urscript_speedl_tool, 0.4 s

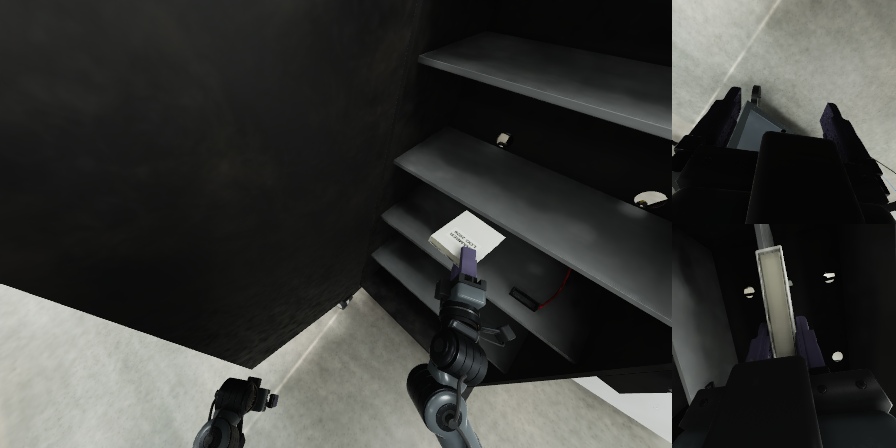R 288 444 250, 39 0 92, 0 -100 0, 28. L -239 879 3, 0 100 0, 99 0 -14, 94. Base. Head 8 52. Camera 1726, 0 79 62, 100 0 0

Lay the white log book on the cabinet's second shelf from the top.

speedl(in_tool([-0.040, 0.025, 0.094, 0.00, 0.00, 0.00]), a=5) # right
rq_move(255) # right
speedl(in_tool([0.000, 0.000, 0.000, 0.00, 0.00, 0.00]), a=5) # left
rq_move(0) # left
set_base([0.000, 0.000, 0.000])
set_head([0.00, 0.00])
